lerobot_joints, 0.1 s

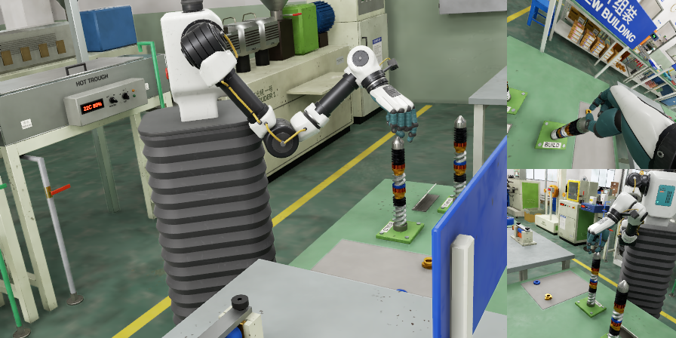R joints 28 -2 102 -34 -103 42, 497 -313 280, 2 -2 -100, 54 -84 2, 0, tips 19 47 116, 15 74 125, 6 43 74, -10 40 66, -21 39 60. Torso joints 410. Base. Camera 37 -1714 728, 4 94 -33, 99 -8 -11
{"j1.pos": 27.9, "j2.pos": -1.9, "j3.pos": 102.2, "j4.pos": -34.5, "j5.pos": -103.3, "j6.pos": 41.6, "grip.pos": 0, "thumb_x.pos": 18.9, "thumb_y.pos": 46.7, "thumb_z.pos": 116.2, "index_x.pos": 15.1, "index_y.pos": 74.1, "index_z.pos": 125.1, "middle_x.pos": 5.9, "middle_y.pos": 43.4, "middle_z.pos": 74.1, "ring_x.pos": -9.8, "ring_y.pos": 40.2, "ring_z.pos": 65.5, "little_x.pos": -21.0, "little_y.pos": 38.5, "little_z.pos": 59.5, "t1.pos": 409.9, "forward.pos": 0.0, "left.pos": 0.0, "turn_left.pos": 0.0}

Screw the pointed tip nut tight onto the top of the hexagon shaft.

{"j1.pos": 24.3, "j2.pos": -1.4, "j3.pos": 106.1, "j4.pos": -29.0, "j5.pos": -101.1, "j6.pos": 33.9, "grip.pos": 54, "thumb_x.pos": 17.0, "thumb_y.pos": -7.4, "thumb_z.pos": 122.3, "index_x.pos": 14.9, "index_y.pos": 74.1, "index_z.pos": 125.0, "middle_x.pos": 5.9, "middle_y.pos": 43.2, "middle_z.pos": 74.0, "ring_x.pos": -9.9, "ring_y.pos": 40.9, "ring_z.pos": 64.9, "little_x.pos": -20.6, "little_y.pos": 38.6, "little_z.pos": 59.5, "t1.pos": 409.4, "forward.pos": -0.1, "left.pos": -0.1, "turn_left.pos": 0.0}
